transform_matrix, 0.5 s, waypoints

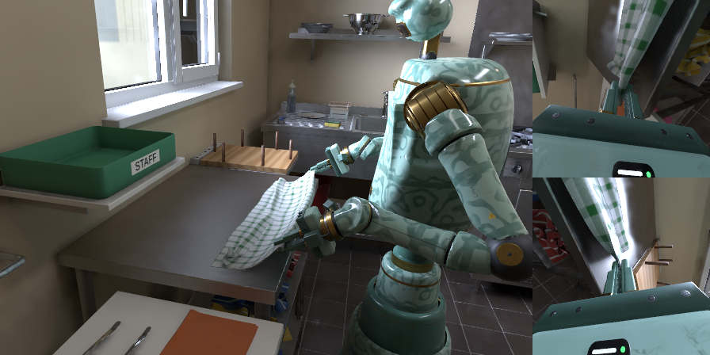R 354 -293 943, 86 1 -50, 50 -1 86, 4. L 359 306 941, 86 -1 -50, -50 0 -86, 12. Base. Camera 204 1117 1413, 22 -91 -34, -97 -24 3
right matrix: 0.002 0.503 0.864 0.354 1.000 -0.014 0.006 -0.293 0.016 0.864 -0.503 0.943; gripper: 0.004
left matrix: -0.007 -0.503 0.864 0.359 -1.000 -0.002 -0.009 0.306 0.006 -0.864 -0.503 0.941; gripper: 0.012
base: 0.000 0.000 0.000

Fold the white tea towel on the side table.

right matrix: 0.004 0.565 0.825 0.400 1.000 -0.009 0.002 -0.292 0.009 0.825 -0.565 1.002; gripper: 0.000
left matrix: -0.006 -0.564 0.826 0.404 -1.000 -0.003 -0.009 0.306 0.008 -0.826 -0.564 1.000; gripper: 0.000
